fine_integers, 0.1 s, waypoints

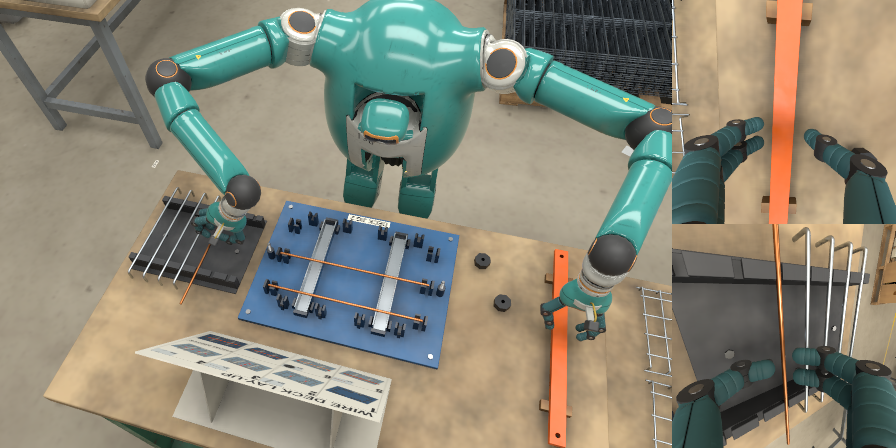R 448 -351 55, 0 -50 -87, 0 -87 50, 16, tips 0 -17 129, 12 16 131, -12 16 131. L 486 465 58, 16 0 -99, 0 -100 0, 44, tips 0 31 145, 12 -30 147, -12 -30 147. Base. Camera 1001 147 1045, -54 -18 -82, -26 96 -4
44821,-35088,5463,26173,-15,-21,1639,0,-1741,12916,1152,1609,13067,-1151,1606,13078,48625,46512,5817,-31310,8,-2469,4354,0,3082,14526,1152,-2990,14664,-1152,-2974,14654,0,0,0

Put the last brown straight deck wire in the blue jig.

44820,-35917,4103,26172,60,26,1641,0,-1641,12916,1151,1620,13060,-1152,1617,13071,48624,46515,5817,-31310,8,-2469,4298,0,3044,14555,1151,-2952,14658,-1151,-2947,14648,-12,-11,4
